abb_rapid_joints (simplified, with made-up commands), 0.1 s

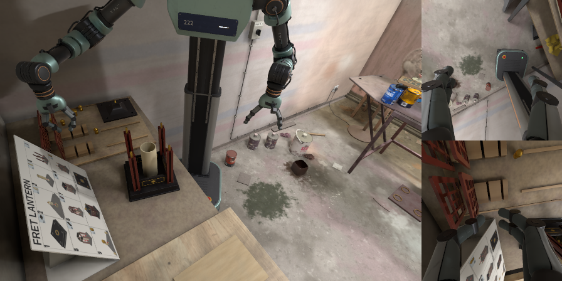R joints 3 50 83 55 -91 -125, 413 -511 1023, -4 10 -99, -49 87 11, 23, tips 0 -20 145, 12 19 147, -12 19 146. L joints -26 26 137 25 -107 110, 269 286 1056, 0 0 -100, 0 -100 0, 126, tips 0 75 145, 12 -74 147, -12 -74 147. Torso joints 945. Base. Camera 1106 32 1669, -74 3 -67, -5 99 11
T_ROB_R: MoveAbsJ [2.5,49.5,83.1,55.0,-90.7,-124.8], v10, fine, tool0;
T_ROB_R: g_MoveTo 22.7;
T_ROB_R: Set_thumb [0.0,-20.5,145.1];
T_ROB_R: Set_index [11.5,19.3,146.6];
T_ROB_R: Set_middle [-11.5,19.3,146.5];
T_ROB_L: MoveAbsJ [-25.5,26.3,137.0,24.8,-107.4,109.7], v10, fine, tool0;
T_ROB_L: g_MoveTo 126.1;
T_ROB_L: Set_thumb [0.0,75.1,145.4];
T_ROB_L: Set_index [11.5,-74.1,146.5];
T_ROB_L: Set_middle [-11.5,-74.1,146.5];
Set_torso [944.7];
Set_base [0.0,0.0,0.0];

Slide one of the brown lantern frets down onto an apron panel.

T_ROB_R: MoveAbsJ [2.5,51.7,81.2,53.0,-87.9,-129.9], v300, fine, tool0;
T_ROB_R: g_MoveTo 23.0;
T_ROB_R: Set_thumb [0.0,-20.6,145.1];
T_ROB_R: Set_index [11.5,19.9,146.5];
T_ROB_R: Set_middle [-11.5,19.4,146.4];
T_ROB_L: MoveAbsJ [-25.3,26.3,136.9,24.8,-107.5,109.7], v10, fine, tool0;
Set_base [0.0,-0.1,0.0];
